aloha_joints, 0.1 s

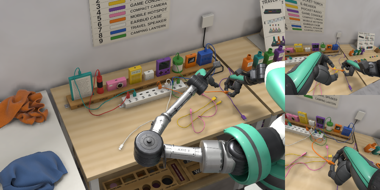R joints 79 51 -72 121 50 -70 86, 515 -71 101, -1 38 -92, 99 -14 -6, 0, tips 17 36 106, 19 54 108, 6 45 63, -10 42 56, -22 42 51. L joints 105 68 -84 131 76 -43 88, 472 49 249, -1 -73 -68, -100 2 -1, 12, tips 15 -28 124, 15 -66 125, 7 -43 75, -10 -41 66, -21 -39 59. Torso joints 199. Base. Camera -556 843 1324, 67 -30 -67, -41 -91 1
[1.837, 1.188, -1.469, 2.283, 1.318, -0.747, 1.529, 0.12, 0.015, -0.028, 0.124, 0.015, -0.066, 0.125, 0.007, -0.043, 0.075, -0.010, -0.041, 0.066, -0.021, -0.039, 0.059, 1.372, 0.898, -1.258, 2.108, 0.874, -1.228, 1.501, 0.00, 0.017, 0.036, 0.106, 0.019, 0.054, 0.108, 0.006, 0.045, 0.063, -0.010, 0.042, 0.056, -0.022, 0.042, 0.051, 0.199, 0.000, 0.000, 0.000]

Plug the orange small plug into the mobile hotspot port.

[1.832, 1.124, -1.485, 2.338, 1.045, -0.859, 1.870, 0.12, 0.015, -0.027, 0.125, 0.015, -0.066, 0.125, 0.006, -0.043, 0.074, -0.010, -0.041, 0.065, -0.021, -0.040, 0.059, 1.339, 0.896, -1.214, 2.075, 0.956, -1.053, 1.412, 0.01, 0.019, 0.044, 0.102, 0.020, 0.045, 0.102, 0.006, 0.045, 0.063, -0.010, 0.044, 0.055, -0.022, 0.041, 0.051, 0.199, 0.000, 0.000, 0.000]
